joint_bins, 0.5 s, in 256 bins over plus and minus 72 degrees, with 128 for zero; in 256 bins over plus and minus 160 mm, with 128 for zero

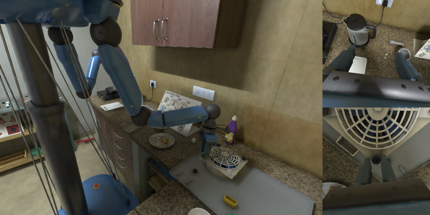R joints 55 14 90 0 -104 169, 334 -577 836, 0 0 -100, -69 -73 0, 25. L joints 28 10 134 27 -104 158, 513 338 1087, 70 -12 -71, -16 -99 0, 94. Torso joints 696. Base. Camera -283 -775 1326, 73 57 -39, 63 -78 3

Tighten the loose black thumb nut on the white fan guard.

128 128 129 128 128 34 69 128 128 128 128 128 128 255 128 128 128 128
